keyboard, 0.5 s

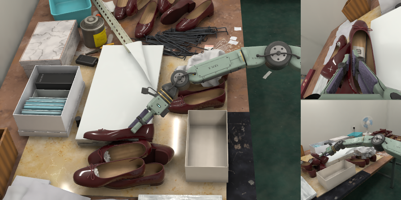R -183 1346 1280, -73 45 -51, -14 63 76, 6. Camera 1465, -6 68 73, 100 9 0

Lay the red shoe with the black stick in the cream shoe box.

> d3 r13 w3 i1 q1 x6
